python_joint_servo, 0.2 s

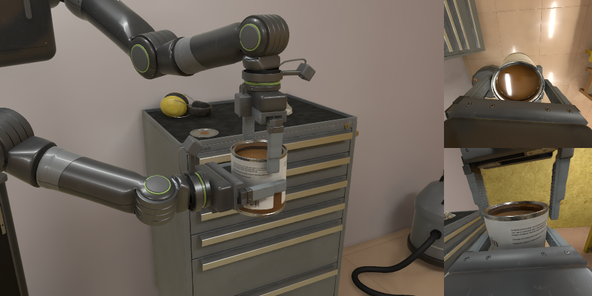R joints 36 -11 42 100 -41 -111, 685 99 94, 57 82 0, 82 -57 0, 99. L joints 61 -2 46 6 -104 60, 681 93 138, 0 0 -100, 69 -72 0, 110. Torso joints 915. Camera 932 -539 395, -43 83 -34, 89 46 -1
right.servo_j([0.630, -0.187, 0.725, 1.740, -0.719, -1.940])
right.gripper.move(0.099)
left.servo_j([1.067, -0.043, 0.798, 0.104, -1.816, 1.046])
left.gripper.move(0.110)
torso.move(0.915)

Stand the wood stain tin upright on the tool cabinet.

right.servo_j([0.627, -0.188, 0.733, 1.737, -0.720, -1.936])
right.gripper.move(0.086)
left.servo_j([1.057, -0.046, 0.786, 0.099, -1.792, 1.044])
